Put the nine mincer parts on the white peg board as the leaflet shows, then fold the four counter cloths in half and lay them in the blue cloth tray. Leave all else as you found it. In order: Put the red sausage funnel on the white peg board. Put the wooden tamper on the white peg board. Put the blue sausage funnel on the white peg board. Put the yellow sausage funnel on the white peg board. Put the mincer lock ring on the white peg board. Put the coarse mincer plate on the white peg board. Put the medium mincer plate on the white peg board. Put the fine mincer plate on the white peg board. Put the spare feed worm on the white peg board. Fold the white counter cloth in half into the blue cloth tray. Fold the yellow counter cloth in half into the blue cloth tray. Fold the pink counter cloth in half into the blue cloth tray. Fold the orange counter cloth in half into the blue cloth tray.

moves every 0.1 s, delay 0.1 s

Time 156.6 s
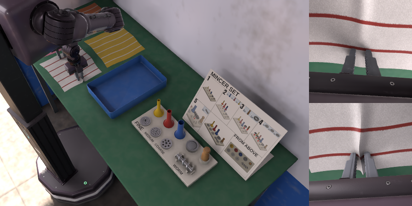C553 R392814530500600500579500561015e451702513 L359814573500600500421500439016e312691598

hold
R500500499500500500503
hold
hold
L500499499500500500515
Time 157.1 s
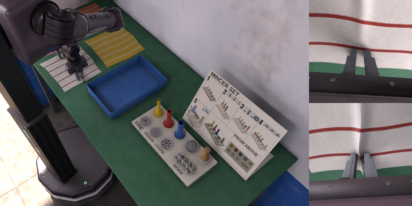C553 R392814530500600499579500561014e451702513 L359814573500600500421500439015e312691598

L500498499500500500535
R500500499500500500497
hold
hold
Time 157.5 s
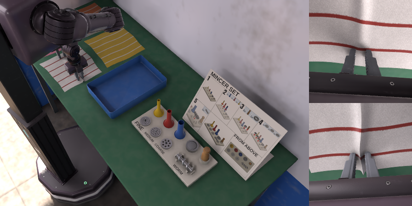C553 R392814530500600499579500561017e451702513 L359814573500600500421500438026e312690598

R500500498501500500509
hold
hold
hold
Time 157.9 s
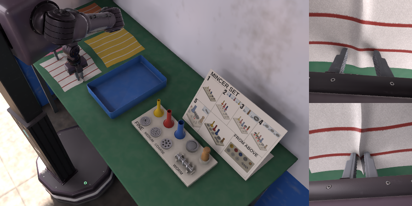C553 R392814530500600500579500561014e451702513 L359814573500600500421500438050e312690598

R500500499
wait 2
R500500499500500500497
R500501499 L500501499
R500502499 L500502499
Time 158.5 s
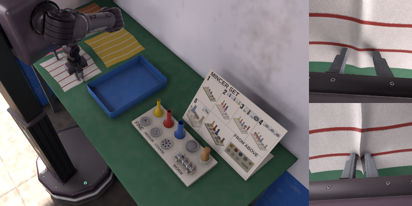C553 R392814530500600500579500561016e451702513 L359814573500600500421500439050e312690598

L500502499
L500502499
R500503499
hold
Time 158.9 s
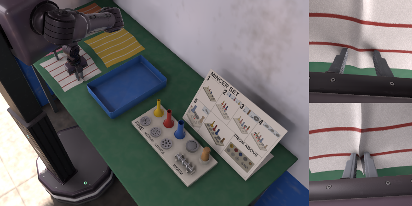C553 R392814530500600500579500561014e451702513 L359814573500600500421500439050e312691598

hold
R500502499
hold
L500501499
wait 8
L500502499
hold
hold
L500502499500500500490
L500501499500500500490
L500501499500500500490
L500502499500500500496
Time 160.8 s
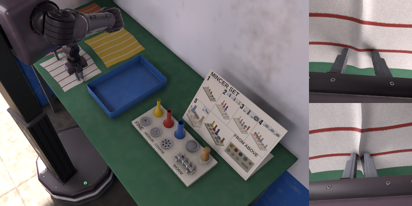C553 R392814530500600500579500561014e451702513 L359814573500600500421500439041e312691598

L500501499500500500503
hold
L500502499500500500496
hold
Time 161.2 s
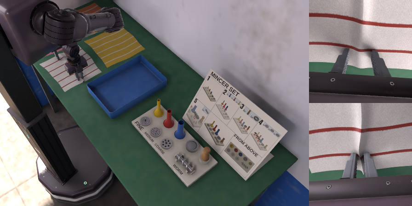C553 R392814530500600500579500561014e451702513 L360814573500600500421500439043e312691598

hold
L500501499500500500492
hold
hold
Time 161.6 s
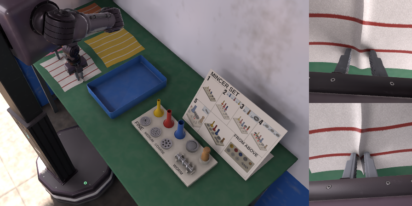C553 R392814530500600500579500561014e451702513 L360814573500600500421500439036e312691598

L499501499500500500494
hold
L499502498
hold
R501503499 L499502499500500500492
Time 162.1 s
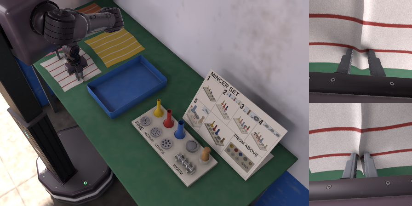C553 R392814530500600500579500561014e451702513 L360814573500600500421500439030e312691598

L500501499
R500502499 L500501499
L500502499
L500502499500500500494
hold
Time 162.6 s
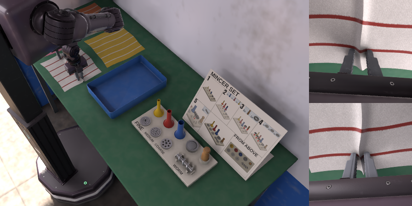C553 R392814530500600500579500561014e451702513 L360814573500600500421500439023e312691598

L499501499
hold
R500503499500500500493 L500502499500500500493
R501502499500500500493
R501502499500500500493
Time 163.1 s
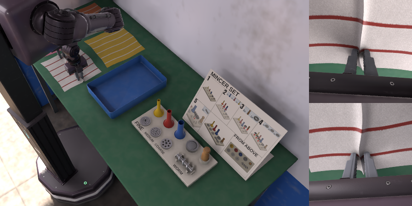C553 R392814530500600500579500562014e451702513 L360814573500600500421500439012e312691598

hold
R500503499500500500503
L499501499
R500502499501500501495 L499501499500500500496
L500502499
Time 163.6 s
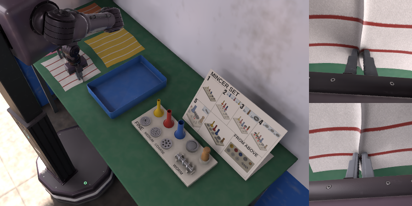C553 R392814530500600499579500562006e451702513 L360814573500600500421500439011e312691598

R500502498500500500500
hold
L499502499500500500503
R500503498 L499501499
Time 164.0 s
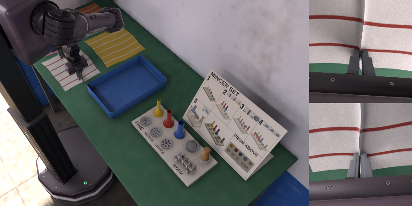C553 R392814531500600500579500562002e451702513 L360814573500600500421500439006e312691598

L499501499500500500495
L499502499
R500502498
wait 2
R500503498
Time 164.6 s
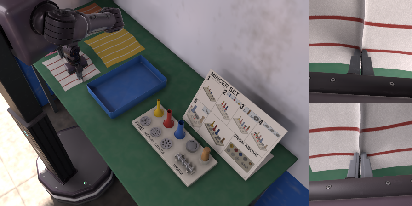C553 R392814531500600500579500562002e451702513 L360814573500600500421500439003e312691598

hold
hold
R500502498
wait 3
R501497498 L500496499
R501491499501500499500 L500490499500499499500
R502483500 L502483500501499498500
R503478499502501498500 L502478499502500498500
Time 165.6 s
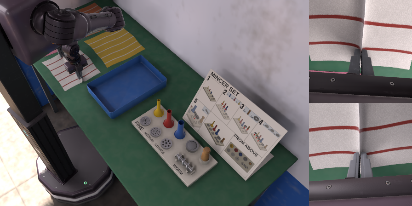C553 R392812531501600500579499562002e452702513 L360812573501600500421501438003e311690598

R504474499502501497500 L502473499502500498500
R505471499502500497500e505483506 L503470500502500498500
R506470499502499497500 L504470500502500498500
R507470499502499497500 L505470499502499497500
